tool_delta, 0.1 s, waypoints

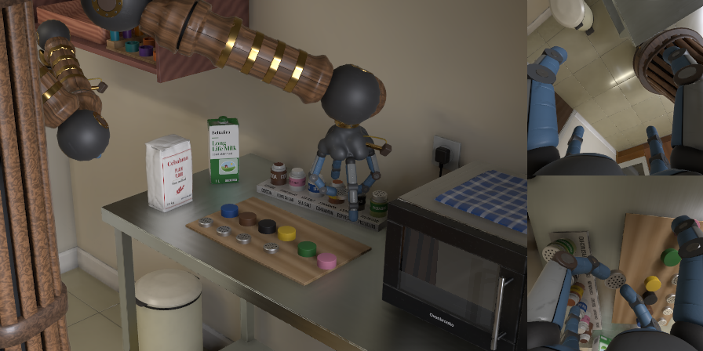R 194 882 1902, -1 100 -1, -100 -1 -9, 31, tips 0 -24 163, 121 0 174, -1 26 163, -121 0 174. L -513 825 2089, 0 100 0, 86 0 -52, 195, tips 0 110 179, 110 0 179, 0 -110 179, -110 0 179. Camera 988, 0 40 92, 100 0 0

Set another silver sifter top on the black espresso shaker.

R418458493501499482485t500502498i501500500m500494498r500500500 L499500500500500500500
